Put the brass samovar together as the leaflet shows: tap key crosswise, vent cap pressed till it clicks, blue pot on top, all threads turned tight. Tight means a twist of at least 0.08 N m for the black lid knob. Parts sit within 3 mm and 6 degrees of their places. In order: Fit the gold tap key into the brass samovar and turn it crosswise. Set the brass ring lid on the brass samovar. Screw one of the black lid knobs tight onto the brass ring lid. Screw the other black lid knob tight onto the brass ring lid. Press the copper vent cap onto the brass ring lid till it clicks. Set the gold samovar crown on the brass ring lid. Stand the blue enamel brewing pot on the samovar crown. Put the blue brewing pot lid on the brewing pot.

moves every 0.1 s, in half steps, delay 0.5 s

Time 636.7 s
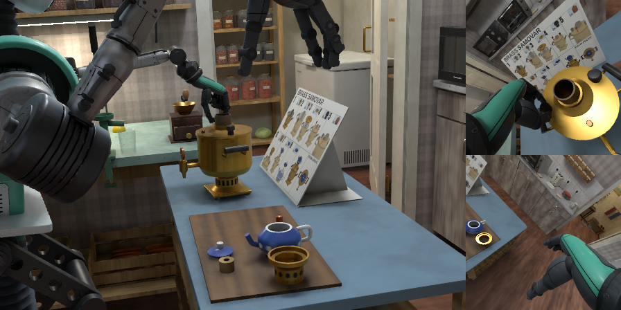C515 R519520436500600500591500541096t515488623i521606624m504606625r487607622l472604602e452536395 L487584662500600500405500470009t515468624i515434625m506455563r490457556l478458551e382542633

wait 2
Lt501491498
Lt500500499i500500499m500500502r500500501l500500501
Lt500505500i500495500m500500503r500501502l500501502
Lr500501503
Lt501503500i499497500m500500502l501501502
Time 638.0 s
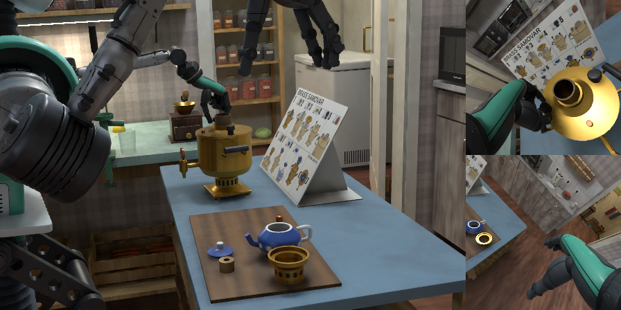C515 R519520436500600500591500541096t515488623i521606624m504606625r487607622l472604602e452536395 L487584662500600500405500470016t516473624i514429625m506455567r490458559l479459554e382542633

Lt497490498
Lt497490498i503510498r500500501
Lt496489497i504511497
Lt495488497i504511497m500500501l500500501
Lt495487497i504512497
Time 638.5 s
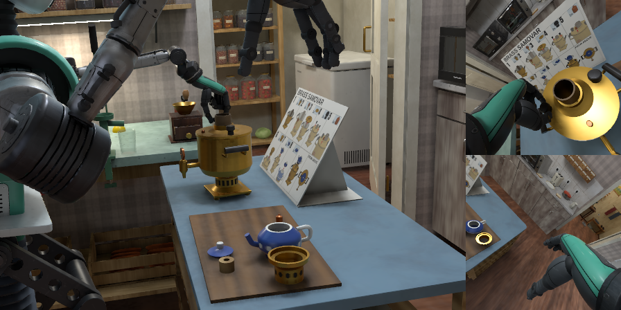C515 R519520436500600500591500541096t515488623i521606624m504606625r487607622l472604602e452536395 L487584662500600500405500470009t517469624i515434625m507456568r490458561l478459555e382542633

Lt497486498i504512497
Lt498486498i503513497
Lt500486498i502512497
Lt502487498i500512497
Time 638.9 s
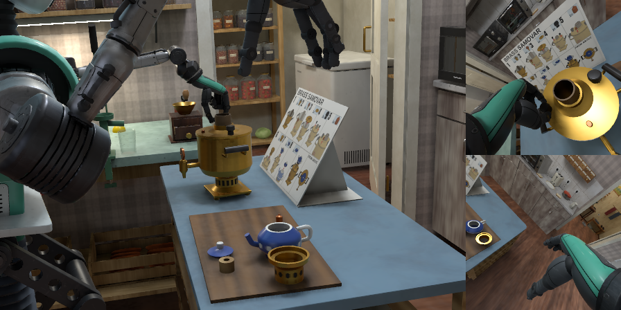C515 R519520436500600500591500541096t515488623i521606624m504606625r487607622l472604602e452536395 L487583662500600500405500470008t513468624i518435625m507456569r490458561l478459555e382542633

Lt497499500i504500500l501500500
Lt496502500i505497500
Lt498504500i503495500
Lt504506500i497493500
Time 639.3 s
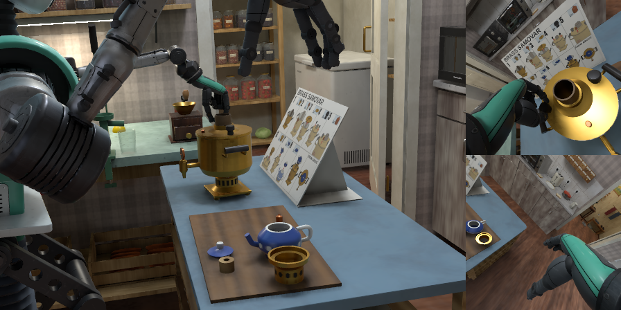C515 R519520436500600500591500541096t515488623i521606624m504606625r487607622l472604602e452536395 L487583662500600500405500470003t504465625i525438625m507456570r490458562l478459556e382542633

Lt511508500i489492500
Lt515507500i485494500
Lt512503500i488498500
Lt507497499i494504500
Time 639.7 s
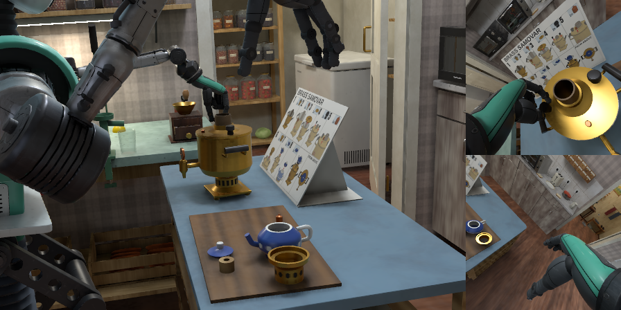C515 R519520436500600500591500541096t515488623i521606624m504606625r487607622l472604602e452536395 L487584662500600500405500470002t499464624i531438625m507456570r490458562l479459556e382542633

Lt503490498i500510499
Lt501487498i501513498
Lt498490498i502512498
Lt497491498
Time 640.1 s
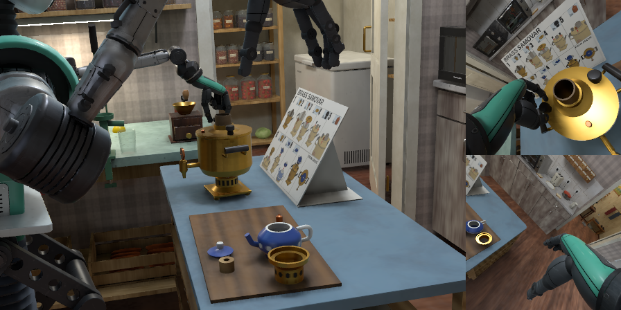C515 R519520436500600500591500541096t515488623i521606624m504606625r487607622l472604602e452536395 L487584662500600500405500470014t512472625i518430625m507456570r490458562l479459556e382542633

Lt496490497i503511497
Lt496489497i504512496
Lt496488497i505512496
Lt497487498i505512497
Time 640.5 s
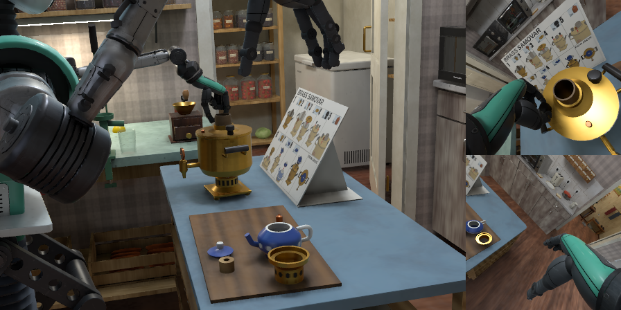C515 R519520436500600500591500541096t515488623i521606624m504606625r487607622l472604602e452536395 L487584662500600500405500470008t516468624i515433626m507456570r490458562l479459556e382542633

Lt498486498i504512497
Lt499486498i502513497
hold
Lt497498500i503501500
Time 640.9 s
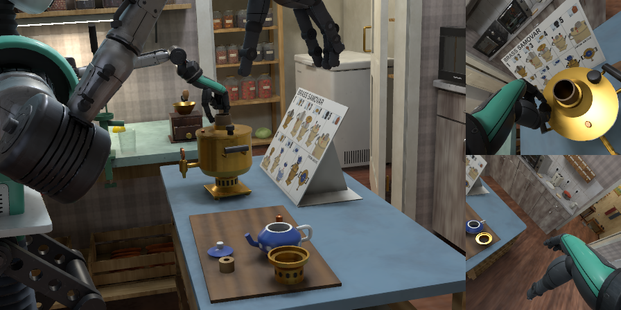C515 R519520436500600500591500541096t515488623i521606624m504606625r487607622l472604602e452536395 L487584662500600500405500470007t511468624i519435625m507456570r490458562l479459556e382542633

Lt495501500i504498500
Lt496502500i504497500
Lt500505500i499495500
Lt508508500i492493500
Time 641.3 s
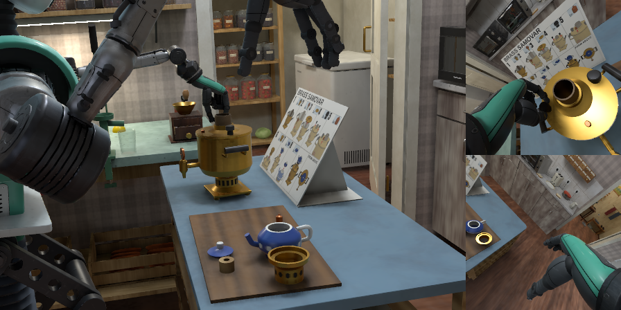C515 R519520436500600500591500541096t515488623i521606624m504606625r487607622l472604602e452536395 L487583662500600500405500470001t504463624i527439625m507456570r490458562l479459556e382542633

Lt514508500i486493500
Lt515506499i487495500
Lt510500499i492501500
Lt505493499i498508499
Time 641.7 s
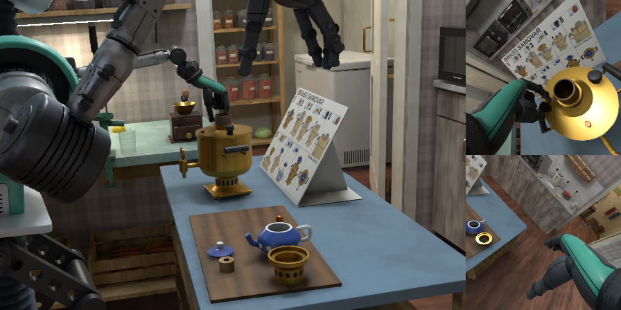C515 R519520436500600500591500541096t515488623i521606624m504606625r487607622l472604602e452536395 L487584662500600500405500470003t499464624i531437625m507456570r490458562l479459556e382542633

Lt501488498i501513498
Lt498489498i502513498
hold
Lt497490498
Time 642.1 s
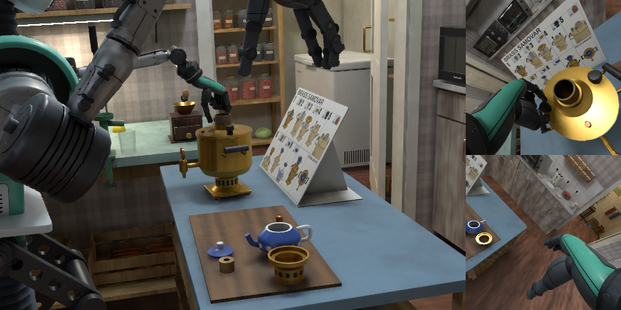C515 R519520436500600500591500541096t515488623i521606624m504606625r487607622l472604602e452536395 L487584662500600500405500470015t514472624i516429625m507456570r490458562l479459556e382542633

Lt496490498i503511497
Lt496489498i505511497
Lt495488498i505512497
Lt496486498i505512497
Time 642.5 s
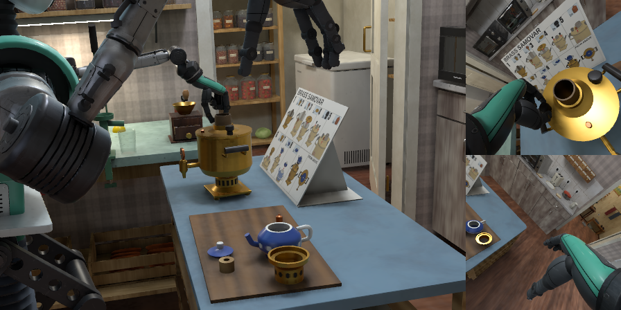C515 R519520436500600500591500541096t515488623i521606624m504606625r487607622l472604602e452536395 L487584662500600500405500470008t516468624i515434626m507456570r490458562l479459556e382542633

Li503513497
Lt500486498i502513497
Lt496497500i503502500
Lt496500500i504499500
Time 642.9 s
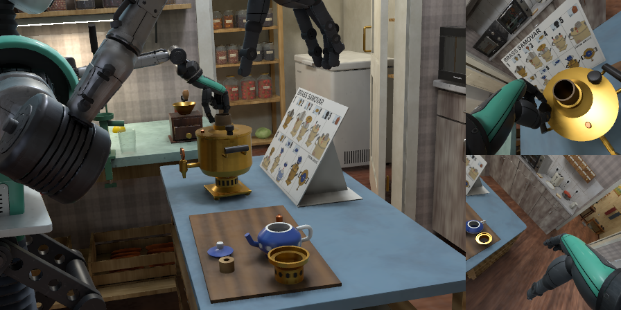C515 R519520436500600500591500541096t515488623i521606624m504606625r487607622l472604602e452536395 L487583662500600500405500470007t511468625i520435626m507456570r490458562l479459556e382542633

Lt495502499i504497500
Lt499503500i502495500
Lt505507500i495493500
Lt513508500i488492500
